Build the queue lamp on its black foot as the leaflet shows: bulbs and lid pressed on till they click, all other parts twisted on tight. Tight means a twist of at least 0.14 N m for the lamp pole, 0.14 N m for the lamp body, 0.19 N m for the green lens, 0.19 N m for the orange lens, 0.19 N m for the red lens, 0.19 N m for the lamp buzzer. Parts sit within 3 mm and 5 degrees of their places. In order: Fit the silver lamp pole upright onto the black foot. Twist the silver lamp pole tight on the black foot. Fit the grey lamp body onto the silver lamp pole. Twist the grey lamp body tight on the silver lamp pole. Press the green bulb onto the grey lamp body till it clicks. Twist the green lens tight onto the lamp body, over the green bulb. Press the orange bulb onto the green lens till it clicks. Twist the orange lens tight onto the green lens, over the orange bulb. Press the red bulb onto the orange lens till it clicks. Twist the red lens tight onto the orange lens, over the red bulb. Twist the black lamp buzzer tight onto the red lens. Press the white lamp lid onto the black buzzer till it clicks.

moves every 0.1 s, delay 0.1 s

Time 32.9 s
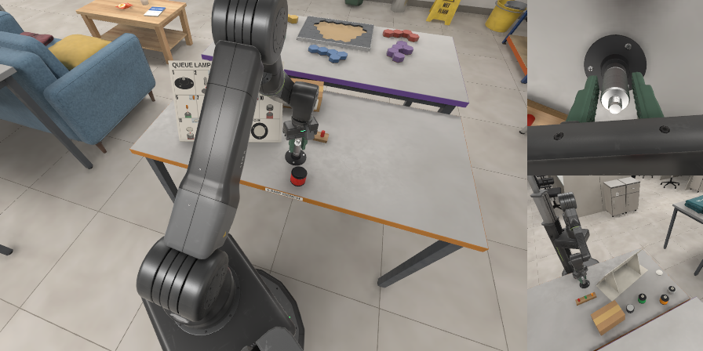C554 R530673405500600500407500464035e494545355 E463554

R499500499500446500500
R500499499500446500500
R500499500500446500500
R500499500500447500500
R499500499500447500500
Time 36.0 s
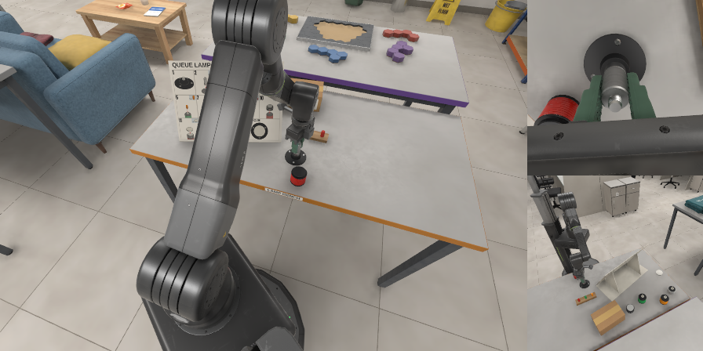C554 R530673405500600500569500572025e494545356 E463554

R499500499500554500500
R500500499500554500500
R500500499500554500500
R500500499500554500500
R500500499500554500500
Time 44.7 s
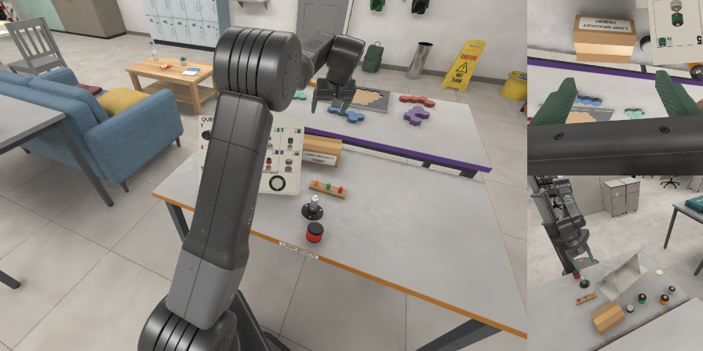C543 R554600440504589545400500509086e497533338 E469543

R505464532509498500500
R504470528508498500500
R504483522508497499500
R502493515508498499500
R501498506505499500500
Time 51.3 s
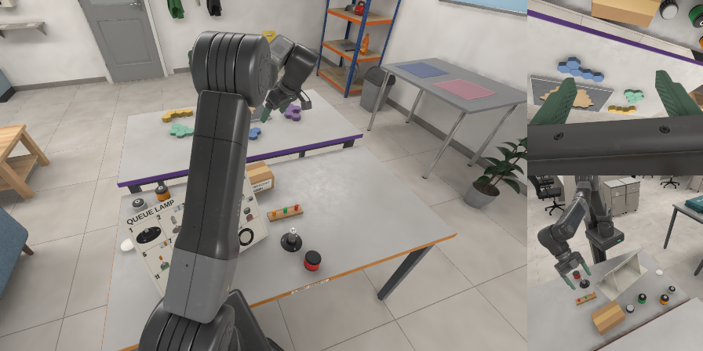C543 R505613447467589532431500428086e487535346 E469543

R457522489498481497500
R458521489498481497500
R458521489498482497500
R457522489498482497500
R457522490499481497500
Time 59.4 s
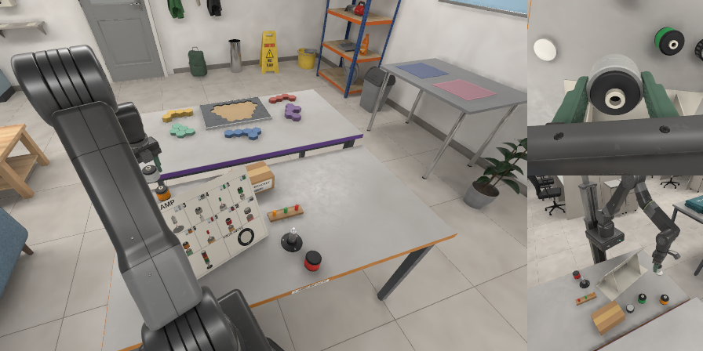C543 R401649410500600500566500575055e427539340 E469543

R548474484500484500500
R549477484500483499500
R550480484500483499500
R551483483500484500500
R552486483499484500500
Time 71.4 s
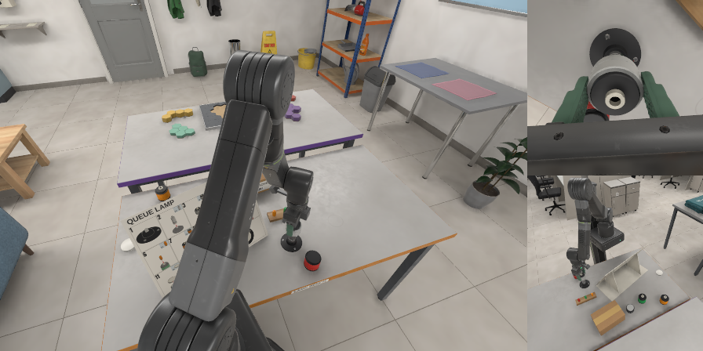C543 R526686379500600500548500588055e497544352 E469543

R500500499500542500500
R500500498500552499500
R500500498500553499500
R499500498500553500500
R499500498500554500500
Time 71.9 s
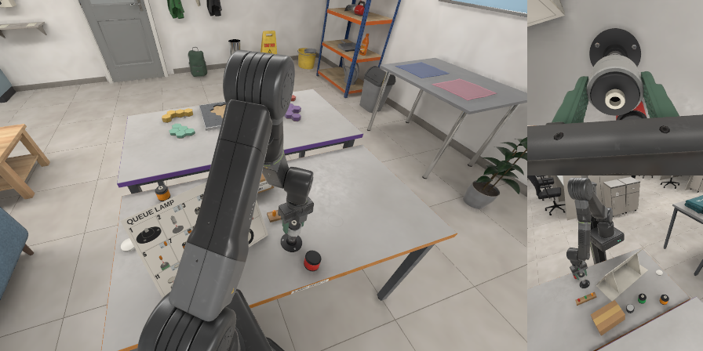C543 R526686379500600500594500535055e497544352 E469543

R499500498500554500500
R499500498500553500500
R499500498500553500500
R499500498500554500500
R499500498500554500500
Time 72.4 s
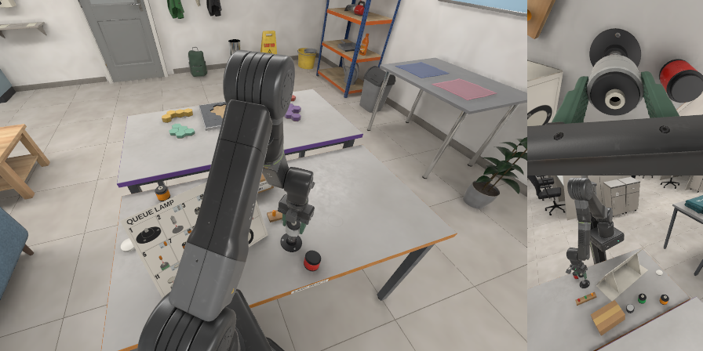C543 R526686379500600500580500440055e497544352 E469543

R499500498500553500500
R499500498499553500500
R499500499499553500500
R498500499500553500500
R498500499500554500500
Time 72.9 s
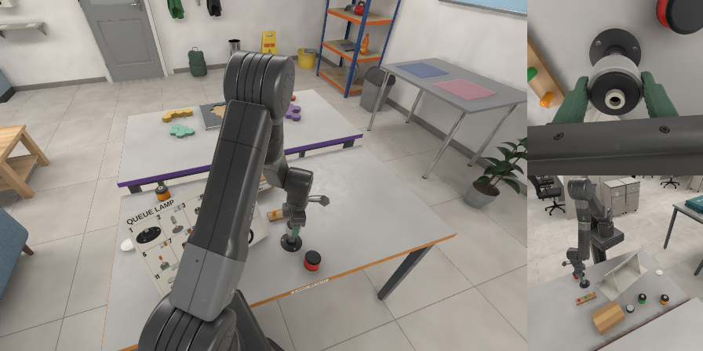C543 R526686379500600500494500400055e497544352 E469543

R499500499500554500500
R499500499500553500500
R499500499500553501500
R499500499500553501500
R499500499500553500500
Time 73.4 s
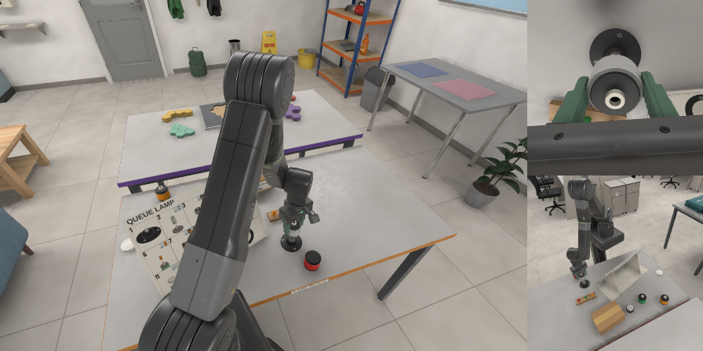C543 R526686379500600500413500451055e497544352 E469543

R499500499500550500500
R499500500500532501500
hold
R499500499500502500500
hold
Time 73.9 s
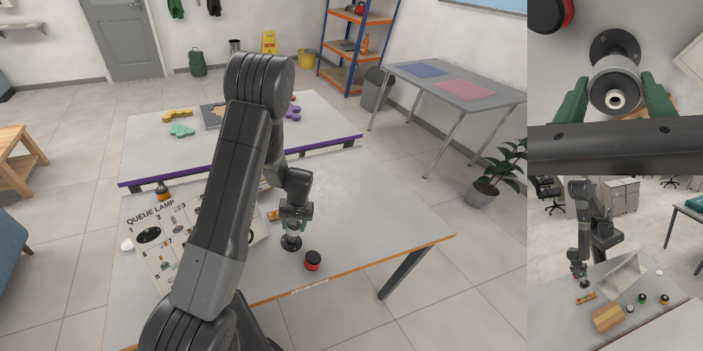C543 R526687379500600500401500517055e497544352 E469543

hold
R499500500500500500510
hold
hold
hold
hold
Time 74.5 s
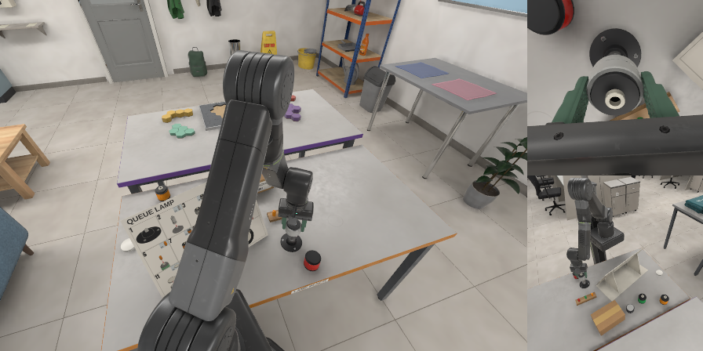C543 R526687379500600500401500517055e497544352 E469543

hold
R500499499500496500500
R500499499500478500500
R499499499500458500500
R499499499500448500500
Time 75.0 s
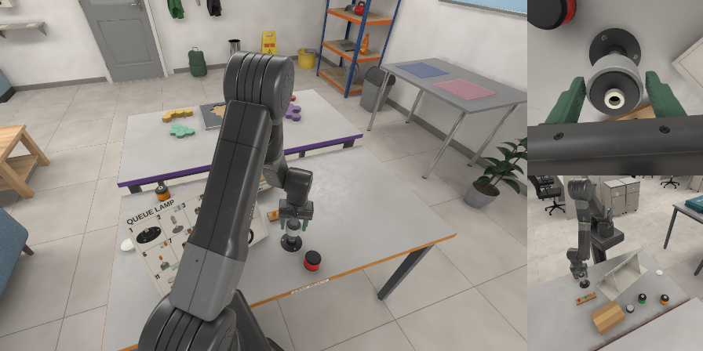C543 R526687379500600500400500504065e497544352 E469543

R500499499500447500500
R500499499500447501500
R500499499500447501500
R499499499500446500500
R499499499500446500500
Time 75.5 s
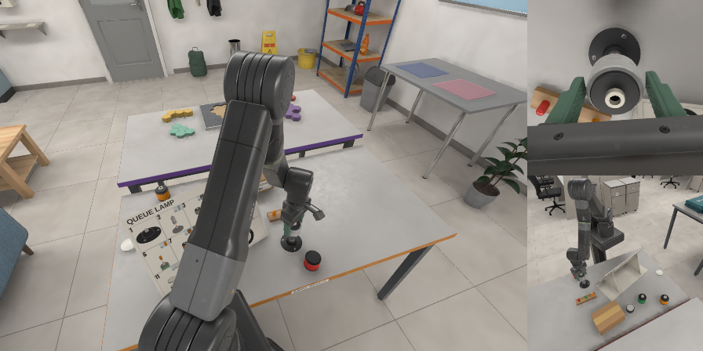C543 R526687379500600500441499419065e497544352 E469543

R499499499500447500500
R500499499500447500500
R500499499500447500500
R500500499500447500500
R500500499500447500500
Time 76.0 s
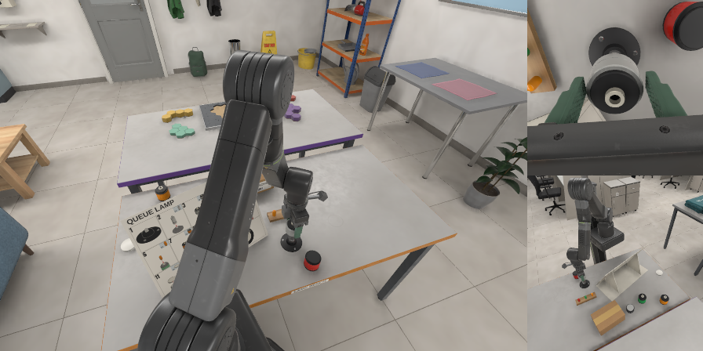C543 R525686379500600499536499407065e497544352 E469543

R499499499500446500500
R499499499500446500500
R499499499500447500500
R500500499500447500500
R500499500500447500500
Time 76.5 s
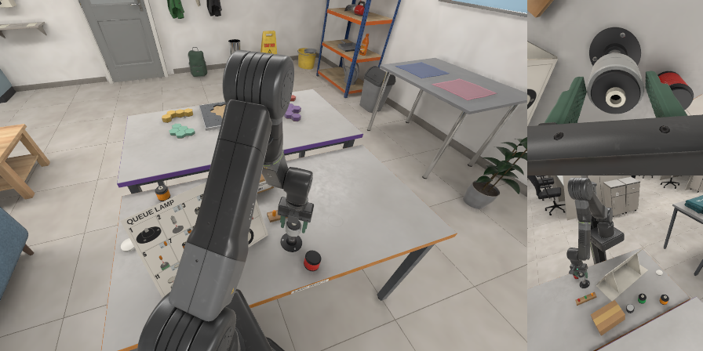C543 R525686379500600500598500480065e497544352 E469543

R500499500500447500500
R499499499500447500500
R499500499500446500500
R499500499500450500500
R500499499500469500500
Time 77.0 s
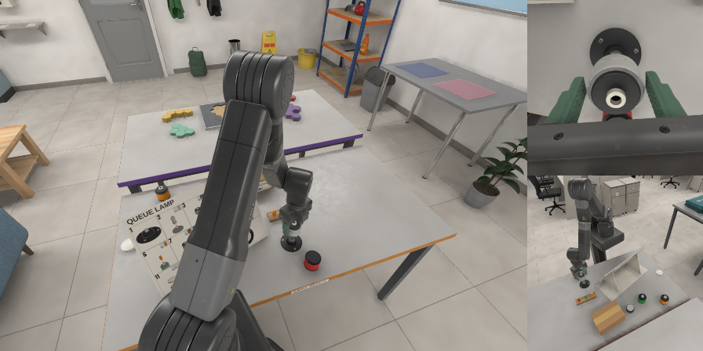C543 R525686379500600500570500571065e497544352 E469543

R500499499500489500500
hold
R499500499501500500496
hold
R500499499500500500500
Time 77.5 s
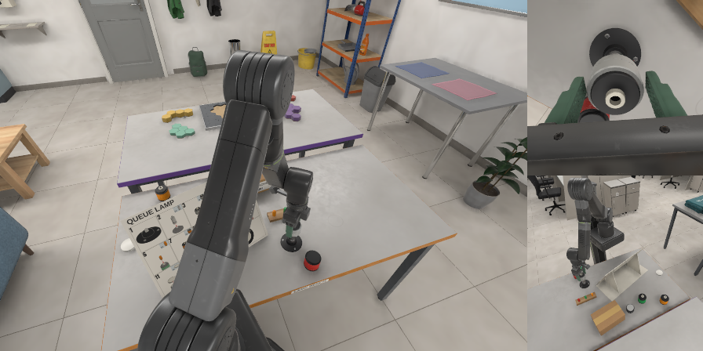C543 R525687379500600500548500588065e497544352 E469543

hold
R500499499500500500496
hold
R499499499500500500496
hold
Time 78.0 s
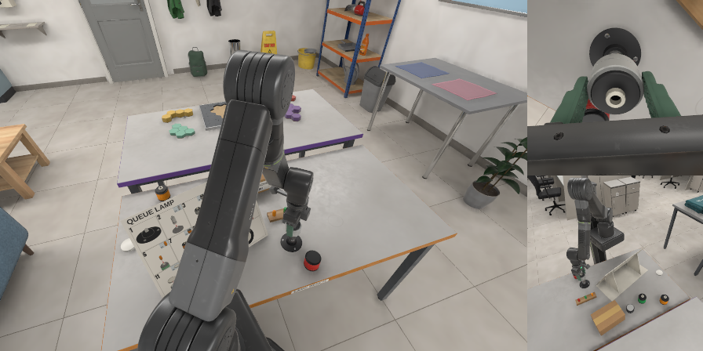C543 R526686379500600500548500588057e497544352 E469543

R499500499500504500496
R499500499500522500500
R499500499500542500500
R499500499500552500500
R499500499500553500500
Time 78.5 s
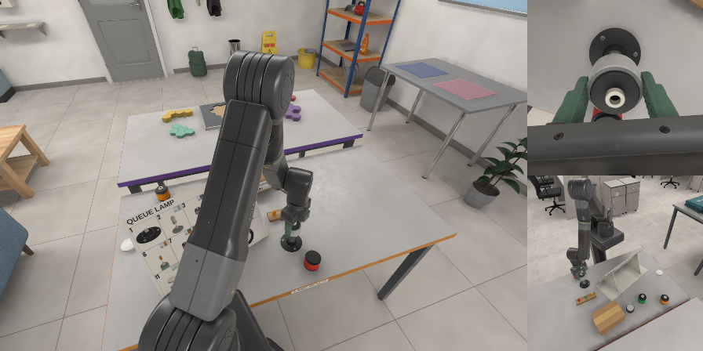C543 R526686379500600500573500568055e497544352 E469543

R499500499500553500500
R499500499500553500500
R499500499500554500500
R499500499500554500500
R499500499500553500500
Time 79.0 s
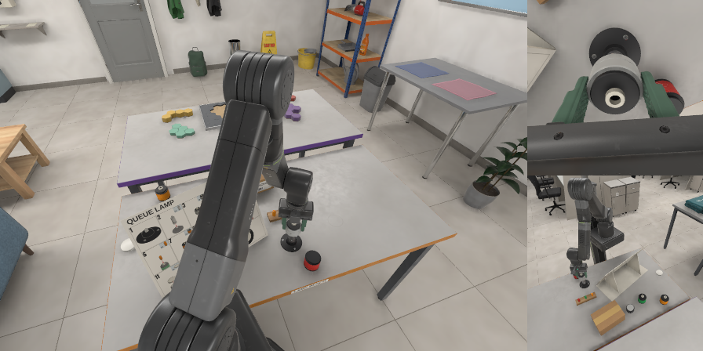C543 R526686379500600500597500476055e497544352 E469543

R499500499500553500500
R499500499500553500500
R499500499500553500500
R499500499500554500500
R499500499500554500500
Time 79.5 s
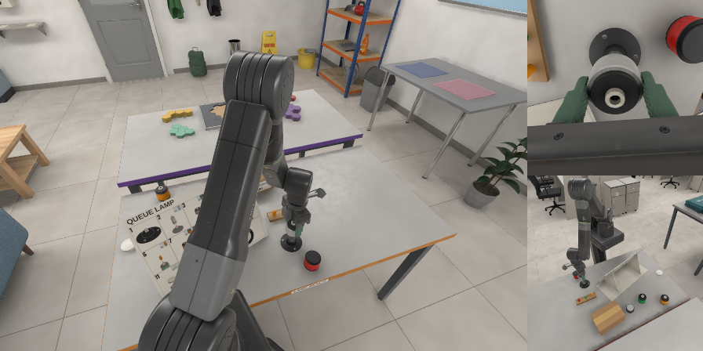C543 R525687379500600500533500406055e497544352 E469543

R499500499500553500500
R499500499500553500500
R499500499500554500500
R499500499500554500500
R499500499500553500500
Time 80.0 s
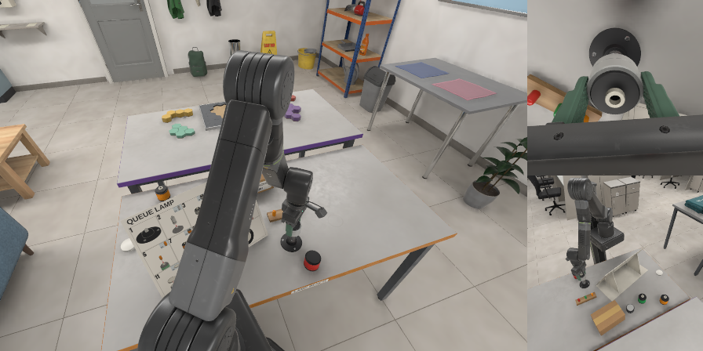C543 R525687379500600500438500421055e497544352 E469543

R499500499500553500500
R499500499500553500500
R499500499500550500500
R499500499500532500500
hold
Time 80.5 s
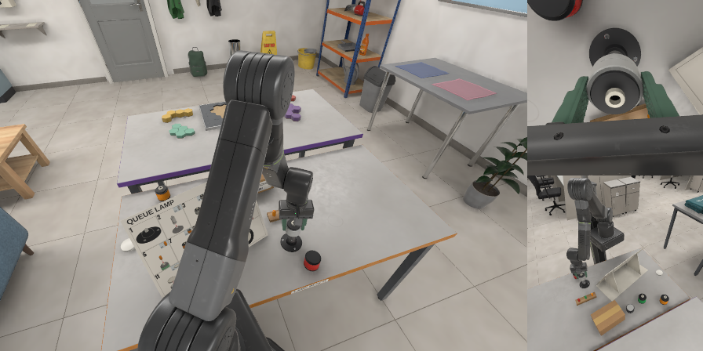C543 R525687379500600500400500507055e497544352 E469543

hold
hold
R499500499500500500510
hold
hold
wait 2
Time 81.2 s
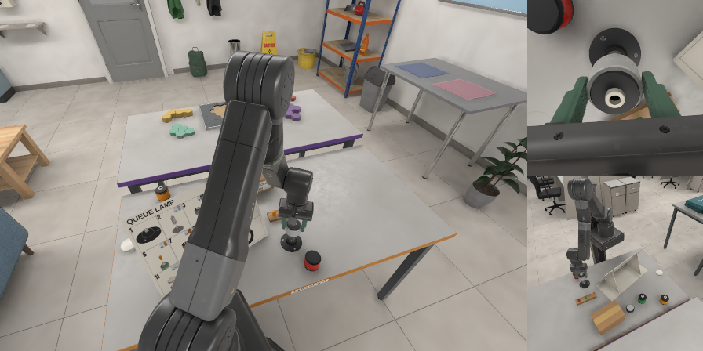C543 R525687379500600500402500517065e497544352 E469543

R500499499
R500499499500488500500
R500499499500467500500
R500499499500452500500
R499499499500447500500
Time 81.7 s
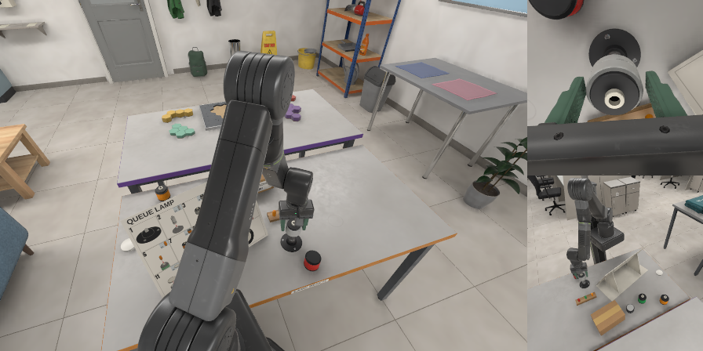C543 R526687379500600500401500485065e497544352 E469543

R499498499500446500500
R500499500500446500500
R500499499500447500500
R500499499500447500500
R499499499500447500500
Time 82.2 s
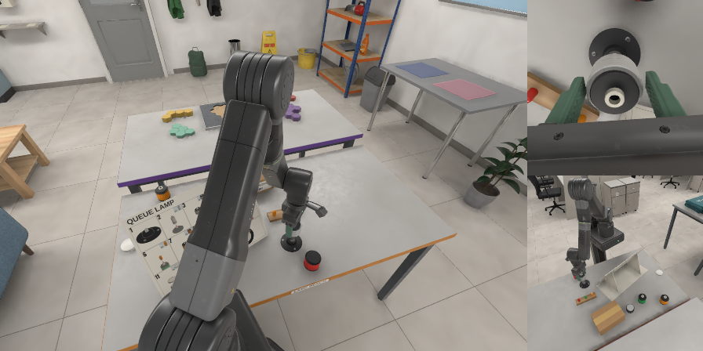C543 R526687379500600500459500409065e497544352 E469543

R499500499500447500500
R500500499500447500500
R500499499500446500500
R500499500500446500500
R499499500500447500500
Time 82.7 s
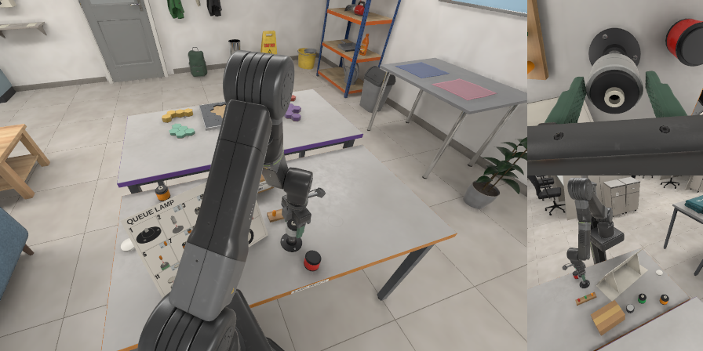C543 R526686379500600500554500416065e497544352 E469543

R499500499500447500500
R499499499500447500500
R500499499500447500500
R500499499500447500500
R500500499500447500500
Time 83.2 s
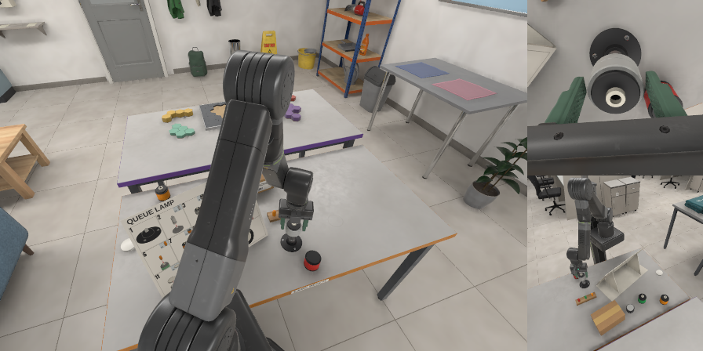C543 R526686379500600500600500499065e497544352 E469543

R499500499500446500500
R499499499500446500500
R499499499500447499500
R500499499500459499500
R500500499500480500500
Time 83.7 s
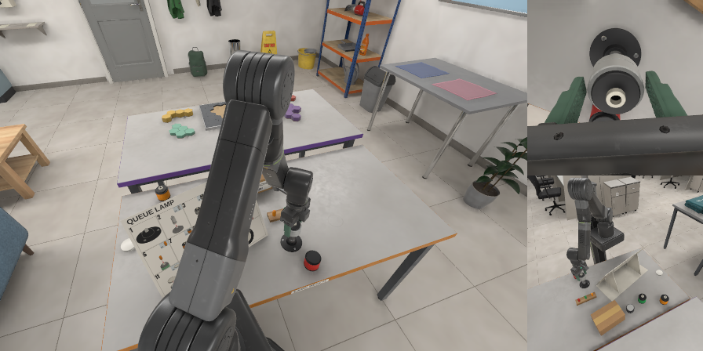C543 R525687379500600500557500582065e497544352 E469543

hold
hold
R499499499500500500496
hold
hold
hold
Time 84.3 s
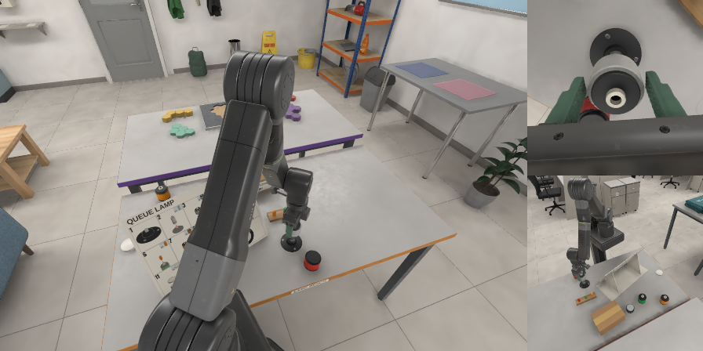C543 R525687379500600500548500588065e497544352 E469543

hold
R500499499500500500496
hold
R499499499500500500496
hold
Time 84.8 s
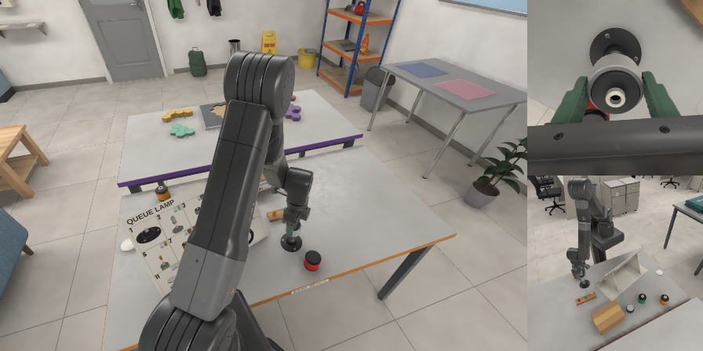C543 R526686379500600500548500588055e497544352 E469543

hold
R499500499501512500500
R499500499500533500496
R499500499500548500500
R499500499500553500500
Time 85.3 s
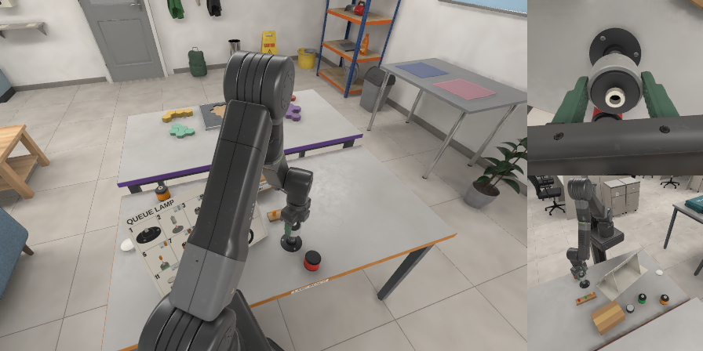C543 R526687379500600500573500568055e497544352 E469543

R499500499500553500500
R499500499500553500500
R499500499500554500500
R499500499500554500500
R499500499500553500500
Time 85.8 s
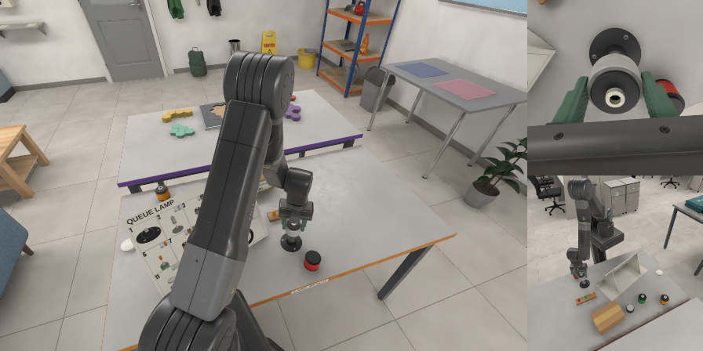C543 R525687379500600500597500476055e497544352 E469543

R499500499500553500500
R499500499500553500500
R499500499500554500500
R499500499500554500500
R499500499500553500500
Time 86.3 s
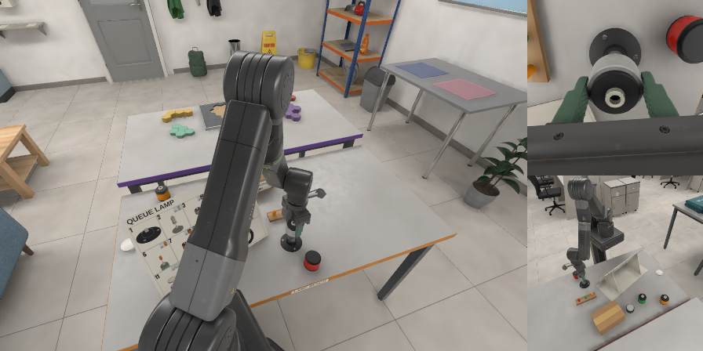C543 R526687379500600500532500405055e497544352 E469543

R499500499500553500500
R499500499500553500500
R499500499500554500500
R499500499500554500500
R499500499500553500500
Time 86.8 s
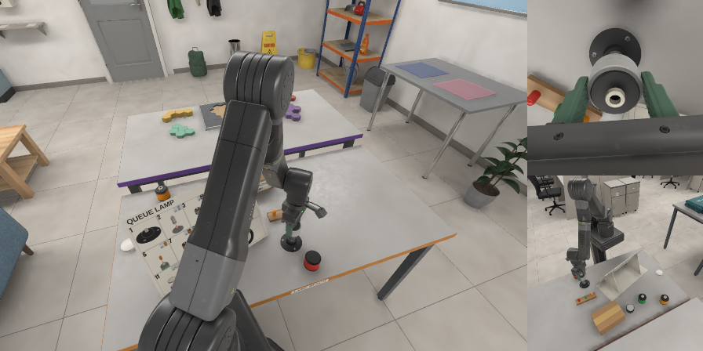C543 R526687379500600500438500421055e497544352 E469543

R499500499500553500500
R499500499500553500500
R499500499500553500500
R499499499500542500500
R499499499500522500500
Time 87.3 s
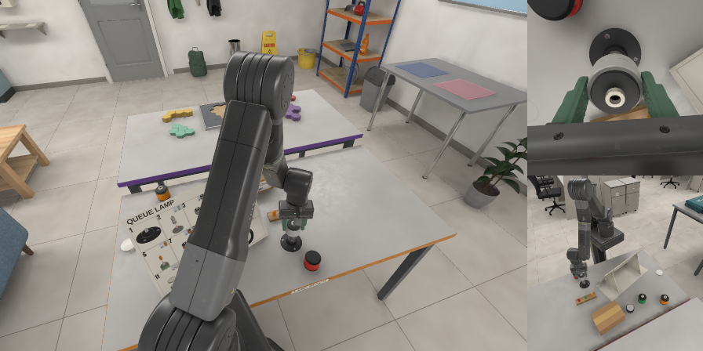C543 R526687379500600500400500506055e497544352 E469543

hold
hold
R499500499500501500519
hold
hold
hold
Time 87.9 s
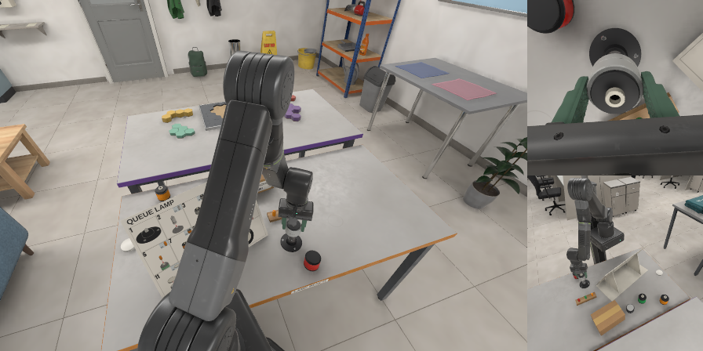C543 R526687379500600500401500516055e497544352 E469543

hold
hold
R500499499
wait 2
R499492499500492500500
R499484499500484500500
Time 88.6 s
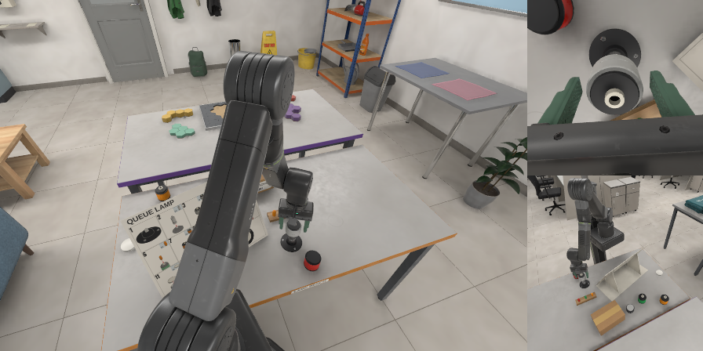C543 R525687379500600500401500515074e497544352 E469543

R500476499501481500500
R500470500500481500496
R499466504500481500500
R498465509500481500500
R497468517500481500496
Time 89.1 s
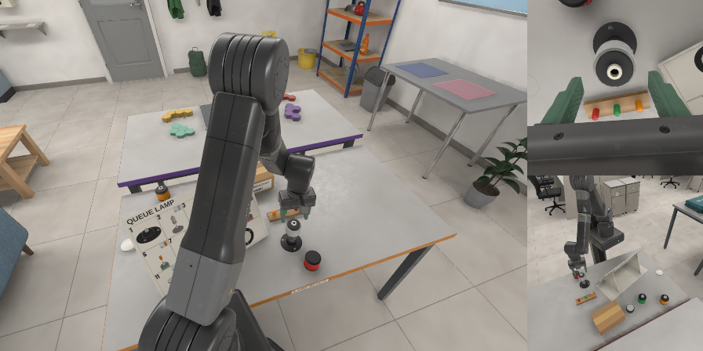C543 R525672380500600500402500480070e494536344 E469543

R497474525500481500500
R496483532500481500496
R496492535500481500500
R496504536500481500496
R497513534500481500500
